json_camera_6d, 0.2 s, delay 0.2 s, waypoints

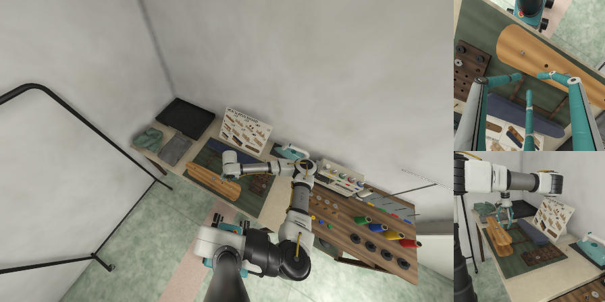R 14 184 1065, 0 49 87, -86 -44 25, 40, tips 0 -26 199, 23 13 199, -23 14 199. Base. Camera 1992, 0 -49 -87
{"arm": {"position": [0.014, 0.184, 1.065], "rotation": [-0.504, 0.751, -0.426, -0.863, -0.441, 0.245], "gripper": 0.040, "thumb": [0.000, -0.026, 0.199], "index": [0.023, 0.013, 0.199], "middle": [-0.023, 0.014, 0.199]}, "base": [0.000, 0.000, 0.000]}

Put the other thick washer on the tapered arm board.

{"arm": {"position": [0.129, 0.198, 1.072], "rotation": [-0.465, 0.768, -0.441, -0.885, -0.405, 0.229], "gripper": 0.040, "thumb": [0.000, -0.026, 0.199], "index": [0.023, 0.013, 0.199], "middle": [-0.023, 0.013, 0.199]}, "base": [0.000, 0.000, 0.000]}
